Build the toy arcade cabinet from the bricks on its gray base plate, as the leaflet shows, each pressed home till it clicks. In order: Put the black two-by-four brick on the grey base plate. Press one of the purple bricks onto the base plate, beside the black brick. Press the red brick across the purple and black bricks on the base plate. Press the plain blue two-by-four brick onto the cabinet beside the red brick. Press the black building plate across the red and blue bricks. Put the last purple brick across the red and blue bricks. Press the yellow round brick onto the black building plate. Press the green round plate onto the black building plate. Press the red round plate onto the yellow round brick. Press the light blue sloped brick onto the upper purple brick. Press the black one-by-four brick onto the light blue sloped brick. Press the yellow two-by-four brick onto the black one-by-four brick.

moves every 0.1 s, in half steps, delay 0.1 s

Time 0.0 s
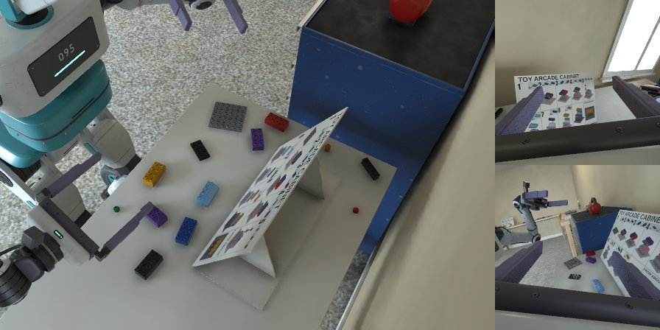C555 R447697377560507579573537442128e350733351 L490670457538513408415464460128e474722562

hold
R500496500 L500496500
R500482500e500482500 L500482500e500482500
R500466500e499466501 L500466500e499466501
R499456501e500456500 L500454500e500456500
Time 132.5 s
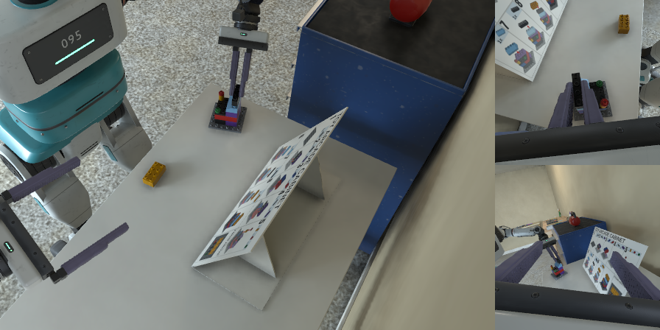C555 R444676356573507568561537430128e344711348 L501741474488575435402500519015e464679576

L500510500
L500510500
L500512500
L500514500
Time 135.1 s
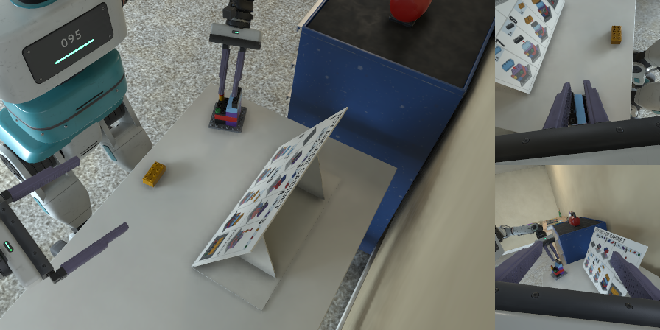C555 R444676356573507568561537430128e344711348 L494735467486577438403500523024e468678575

L455516422509510497500
L463522417509510497532
L460524417507508499500
L452524422504508499500
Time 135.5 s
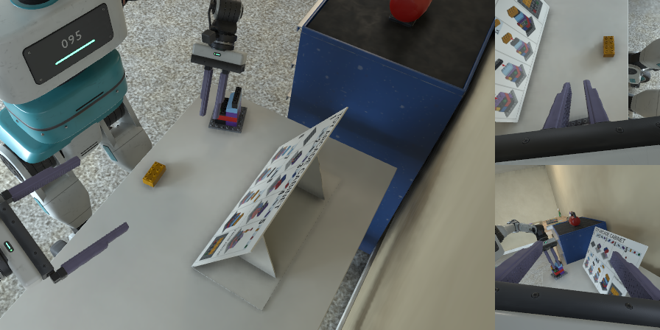C555 R444676356573507568561537430128e344712348 L483738450483582445405500530024e489673561

L444524429504508499500
L439524434506506497500
L433524440506506497500e555494375
L424526448506508497500
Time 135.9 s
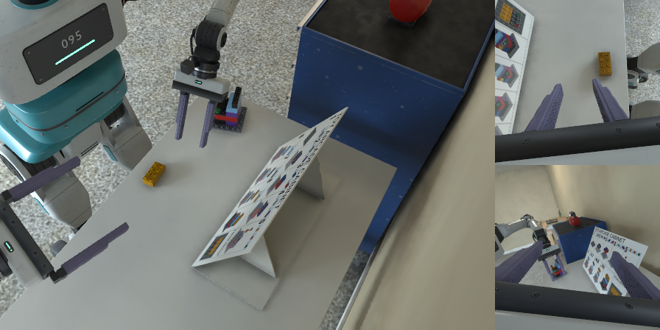C555 R444676356573507568561537430128e344712348 L471743433481584450407500536056e507670537

L419530458506506497500
L423536473504506499500
L432546489503506500500
L455544498
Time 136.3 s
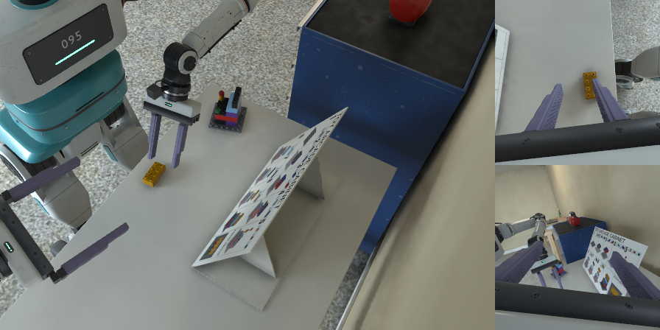C555 R444676356573507568561537430128e344712348 L453750424480587455409500541056e515673510

L480530502501500499500e499522476
L497516503e500504492
hold
hold
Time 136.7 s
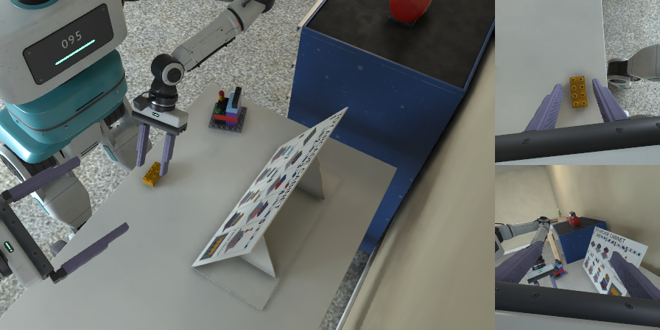C555 R444676356573507568561537430128e344712348 L447757424480588456409500542056e514679503

hold
L501520501500504500500
L501538501
L500536503500502500500
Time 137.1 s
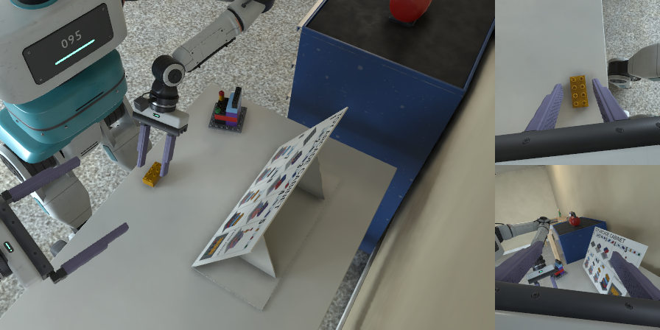C555 R444676356573507568561537430128e344712348 L448759424479588456410500543056e514679503

L499522501
L500510500
L501504499
hold
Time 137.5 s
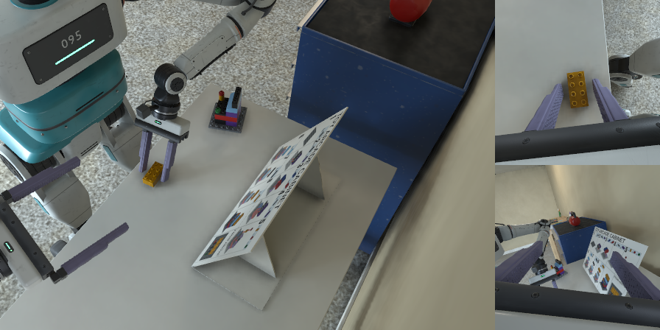C555 R444676356573507568561537430128e344712348 L447765424479588457410500544056e514683503

hold
L500500500500500500460
L500500500500500500460
L500500500500500500460
L500500500500500500460
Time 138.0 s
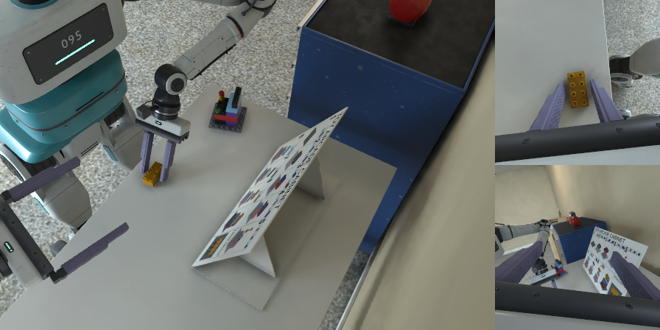C555 R444676356573507568561537430128e344712348 L448765424479588457410500544037e514683503

L500500500500500500469
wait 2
L500492500
L500482500
L500468500
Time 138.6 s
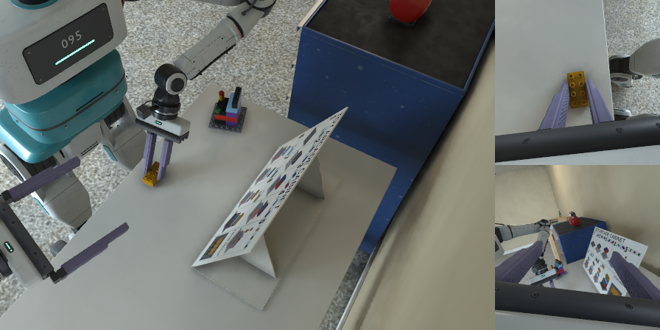C555 R444676356573507568561537430128e344712348 L448764424479588457410500544031e514683503

L499460501e504470502
L499474501e504478502
L500492500e501490499
hold
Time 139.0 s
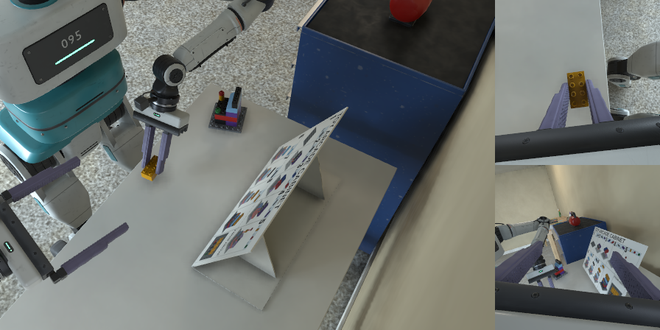C555 R444676356573507568561537430128e344712348 L447758424479588457410500544031e514678503

hold
L513476499
L530452500500498500500
L555444509500494500500
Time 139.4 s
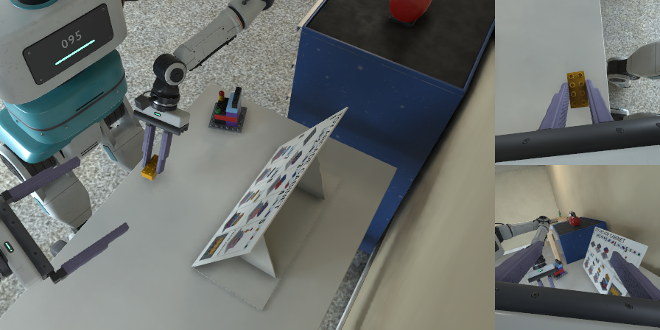C555 R444676356573507568561537430128e344712348 L449755424479588456410500544031e515676504

L576448522500492500500
L581452537500492500500
L580458548500492500500
L577464556500492500500
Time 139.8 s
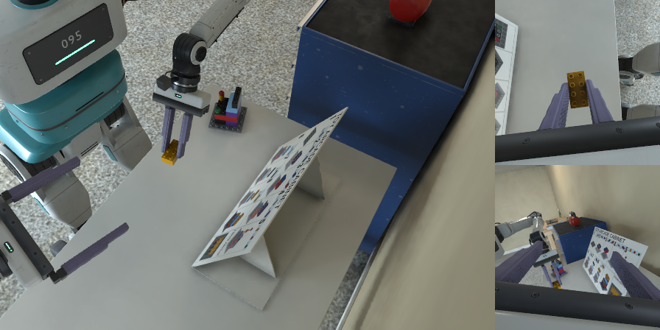C555 R444676356573507568561537430128e344712348 L464744429481587455408500539031e512667523

L571466565500492500500
L565468573503490500500
L558472580503490500500
L551474584501490499500
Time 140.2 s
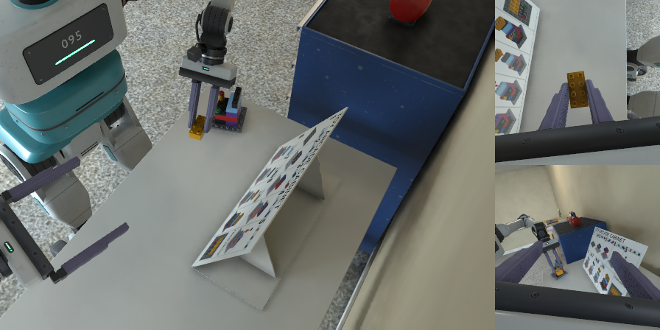C555 R444676356573507568561537430128e344712348 L478736441483587454406500534031e500669549

L545478589501490499500
L545482589501490499500e410538570
L548490587503488500500e417540555
L553504574503490500500e438526536
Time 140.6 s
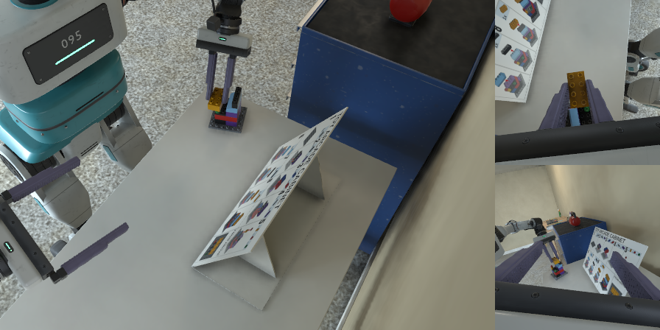C555 R444676356573507568561537430128e344712348 L490730462488587452403500525031e481675568

L550516557503492500500e460512521
L533522532e481504509
L512522510e497504500
L503518500e501504499
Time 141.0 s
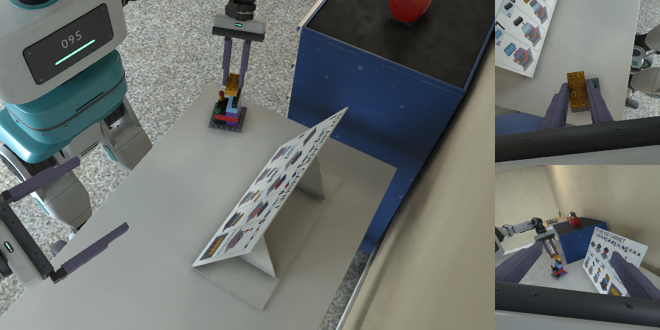C555 R444675356573507568561537430128e344712348 L499732475490587452402500520031e470680573

L501512499e501500499
L500508500e500498500
L500506500e500500500
L500506500e500500500
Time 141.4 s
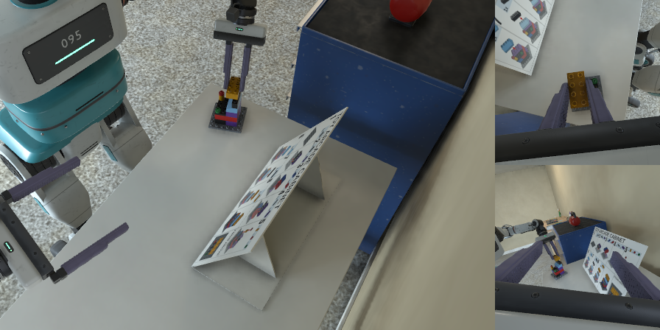C555 R444676356573507568561537430128e344711348 L500735475491587452402500519031e471680573

L500504500e500500500
Le500498500
hold
hold
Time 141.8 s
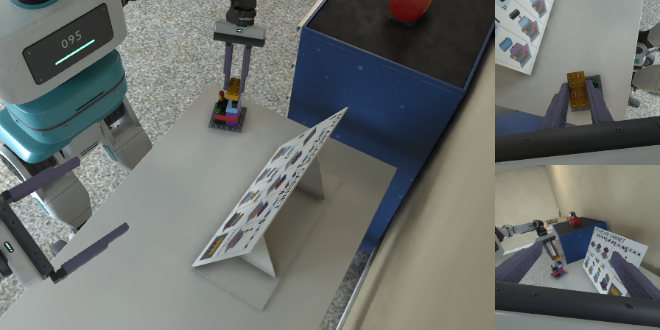C555 R444676356573507568561537430128e344712348 L500736475490587452402500519031e471680573

hold
L500504500
L500508500501500499500
L500510500
L499508499
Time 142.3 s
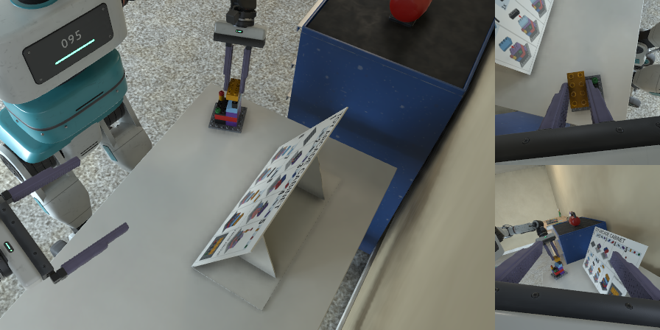C555 R444676356573507568561537430128e344711348 L500737475491588453402500519031e471679573

L500508500
L500510500
L500512500
L499516501
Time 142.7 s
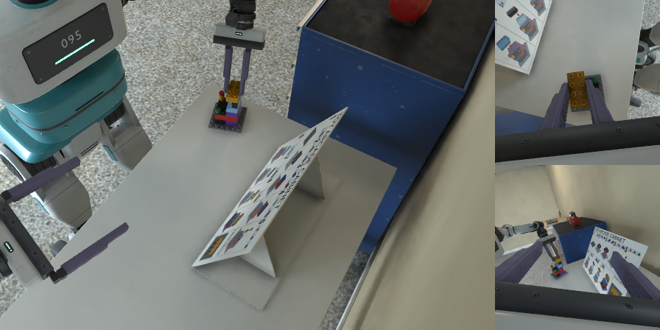C555 R444676356573507568561537430128e344711348 L500739475491588453402501519031e471679573

L499516501
L499516501
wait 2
L500510500
L499506501
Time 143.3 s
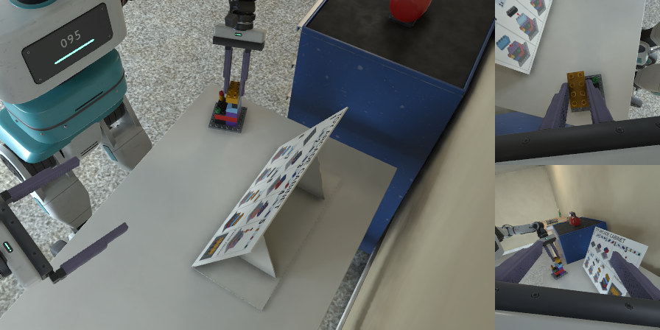C555 R444676356573507568561537430128e344711348 L500739475492588452402501519031e470679573

L499504501
hold
hold
L500504500501500501510
L500504500501500501509
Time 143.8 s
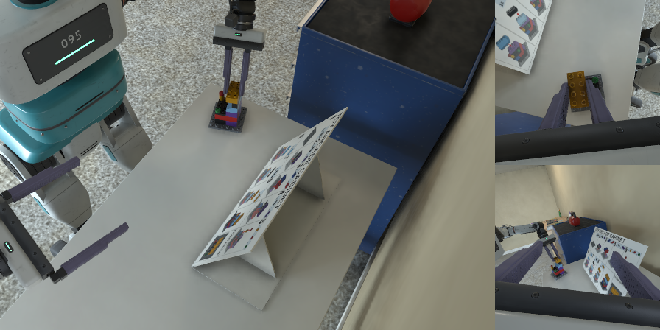C555 R444676356573507568561537430128e344712348 L500739475492588452402501519031e470679573

hold
L500502500
L499486501
L500458500
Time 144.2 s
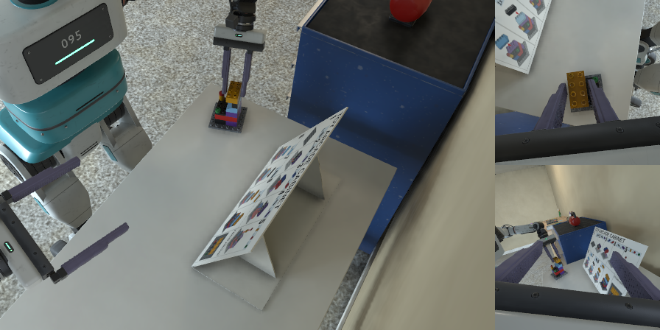C555 R444676356573507568561537430128e344712348 L500740475491588453402500519040e471679573

L500440500
L500436500e507506496
L500438500e512506492
L500438500e514500492
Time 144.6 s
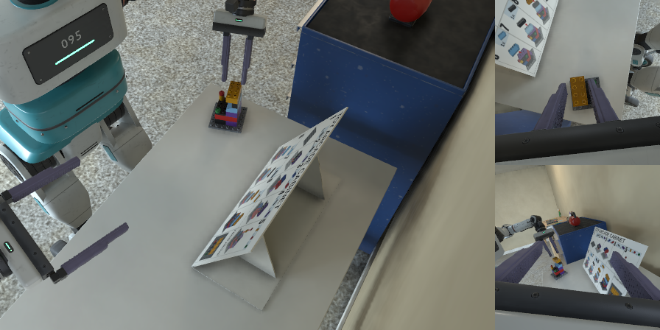C555 R444676356573507568561537430128e344712348 L500727475491588453402500519040e471679573

L500438500e516496493
L500438500
L501442499500500500540
L500454500500500500540
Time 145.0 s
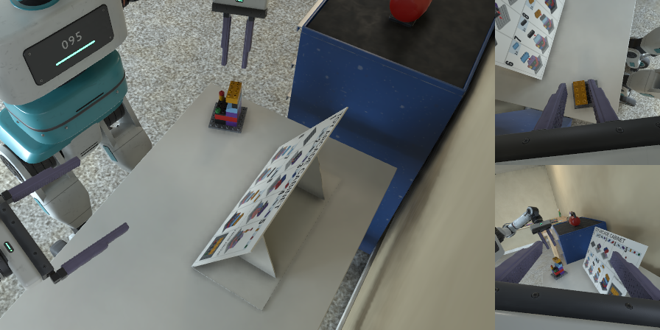C555 R444676356573507568561537430128e344712348 L500713475491588453402501519040e475679571

L499470499500502500540
L499488499500500500540
L500498500500500500540
L501502501500500500527
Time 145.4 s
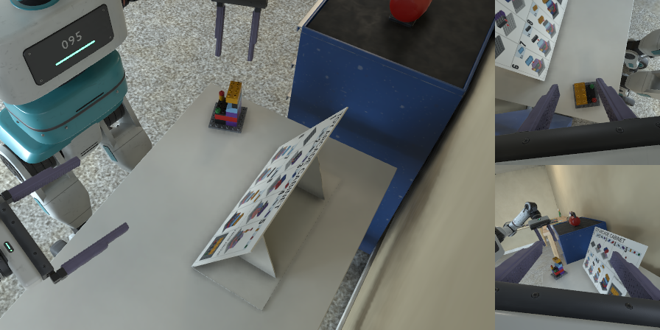C555 R444676356573507568561537430128e344712348 L499707475491588453402501519079e478678570

hold
hold
hold
hold
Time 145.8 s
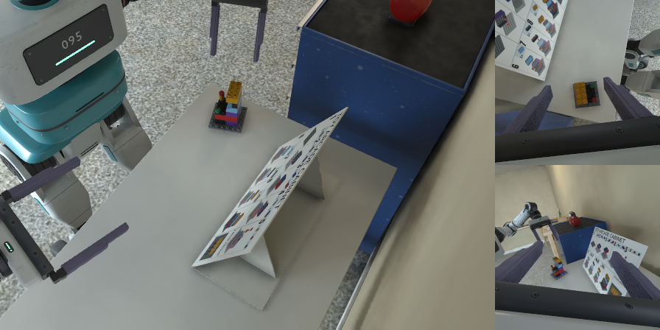C555 R444676356573507568561537430128e344712348 L500707475491588453402501519097e477678570

hold
hold
hold
hold
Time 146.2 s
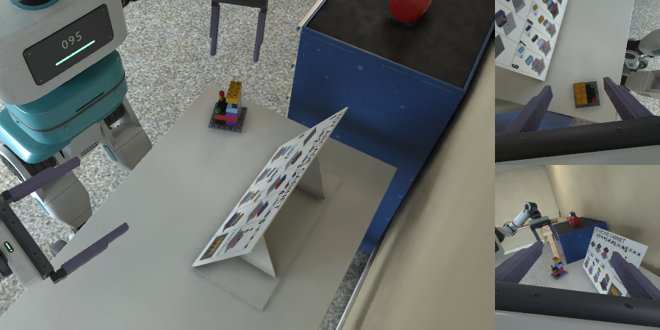C555 R444676356573507568561537430128e344712348 L500707475491588453402501519097e477678570

hold
hold
hold
hold
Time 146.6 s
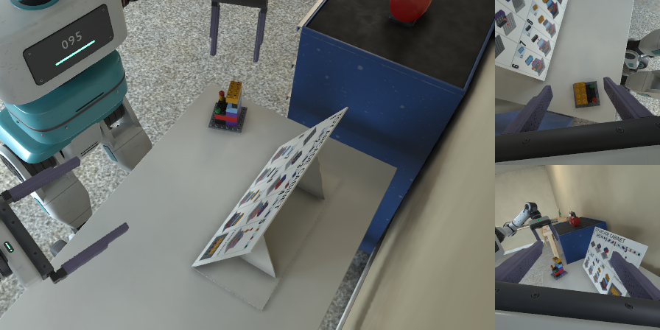C555 R444676356573507568561537430128e344712348 L500707475491588453402501519097e477678570

done
